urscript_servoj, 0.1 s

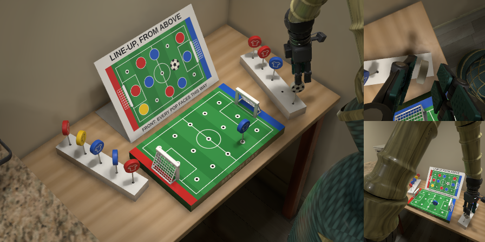R joints 148 14 -34 120 -7 -28 109, 492 -581 178, -14 -12 -98, -66 75 0, 36. Torso joints 668. Camera 10 686 1462, 39 -52 -76, -79 -61 0
servoj([2.5784, 0.2525, -0.5928, 2.0992, -0.1281, -0.4897, 1.9024])
rq_move(174)
set_torso([0.668])

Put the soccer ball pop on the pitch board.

servoj([2.5724, 0.2536, -0.5910, 2.0995, -0.1270, -0.4840, 1.9029])
